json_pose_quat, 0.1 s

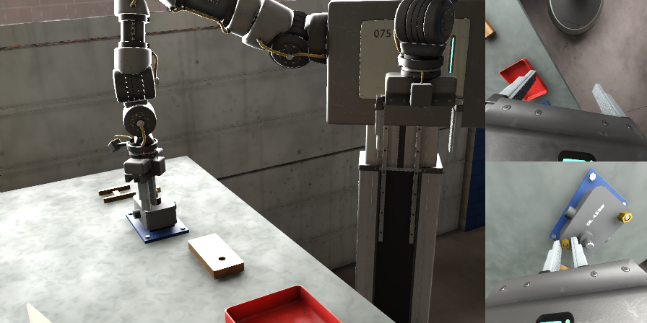R 242 -581 83, 0 0 -100, -100 7 0, 20. L 387 -2 300, 0 0 -100, 0 100 0, 110. Base. Camera 1336 -78 619, -91 -23 -35, -22 97 -4
{"right": {"position": [0.242, -0.581, 0.083], "rotation": [0.000, 0.682, -0.731, 0.000], "gripper": 0.020}, "left": {"position": [0.387, -0.002, 0.300], "rotation": [0.000, 0.000, -1.000, 0.000], "gripper": 0.110}, "base": [0.000, 0.000, 0.000]}

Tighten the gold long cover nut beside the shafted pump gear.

{"right": {"position": [0.242, -0.582, 0.084], "rotation": [0.000, 0.841, -0.541, 0.000]}}
